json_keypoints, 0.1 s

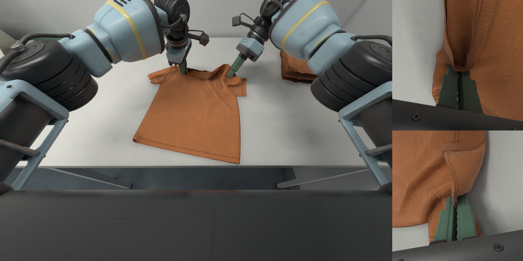R 659 -133 840, -29 50 -81, 94 0 -34, 2. L 698 50 825, 19 -6 -98, -93 31 -20, 2. Base. Head 0 60. Camera 216 0 1171, 50 0 -87, 0 -100 0
{"right": {"points": [693.7, -193.1, 937.8, 648.2, -132.7, 843.9, 669.3, -132.8, 836.3]}, "left": {"points": [674.6, 56.9, 942.0, 687.6, 53.1, 822.3, 707.8, 46.3, 826.7]}, "base": [0.0, 0.0, 0.000], "head": [0.000, 1.052]}

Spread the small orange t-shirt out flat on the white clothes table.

{"right": {"points": [694.4, -193.6, 939.2, 649.6, -133.2, 845.1, 668.8, -133.3, 838.1]}, "left": {"points": [675.0, 56.9, 948.5, 688.9, 52.8, 829.0, 707.5, 46.6, 833.0]}, "base": [-0.2, 0.0, 0.000]}
